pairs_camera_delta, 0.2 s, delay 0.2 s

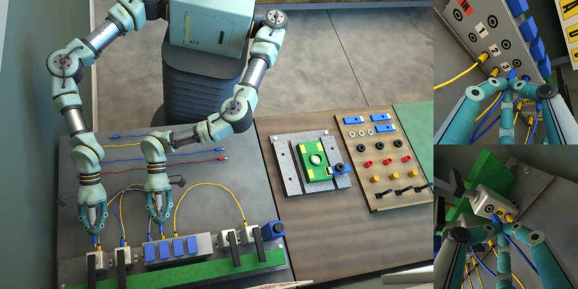R -379 264 975, 3 99 14, -34 -13 93, 2, tips 0 -15 145, 7 0 148, -6 0 148. L -183 240 1015, 7 100 0, 17 -1 -98, 2, tips 0 11 146, 7 -1 148, -7 -2 149. Base. Camera 1134, 13 -42 -90

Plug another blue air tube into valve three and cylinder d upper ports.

R: position x=+1 y=+0 z=+1 rotation rx=+0.0 ry=+0.1 rz=+0.1 grip=-1 thumb thumb_x=+0 thumb_y=+2 thumb_z=-1 index index_x=-12 index_y=-3 index_z=-6 middle middle_x=+12 middle_y=-3 middle_z=-6 | L: position x=+1 y=+0 z=+0 rotation rx=+0.1 ry=-0.2 rz=+0.0 grip=-2 thumb thumb_x=+0 thumb_y=-3 thumb_z=-2 index index_x=-12 index_y=+4 index_z=-6 middle middle_x=+13 middle_y=+5 middle_z=-7 | base forward=+0 left=+0 turn_left=+0.0
